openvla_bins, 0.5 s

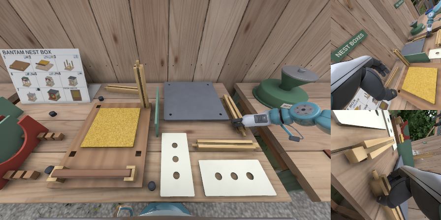R 375 69 573, 1 21 98, -100 -1 1, 29, tips 15 24 124, 23 69 125, 5 67 125. L -400 -69 225, 14 49 86, -55 76 -35, 50, tips 15 -14 124, 24 -79 125, 7 -80 125. Base. Head 0 48. Camera 494, 0 -67 -74

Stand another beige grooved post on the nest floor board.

128 110 108 129 128 128 38 126 112 137 130 138 132 129 137 133 128 128 128 128 128 128 134 128 128 128 128 128 128 128 128 128 128 128 128 128 128
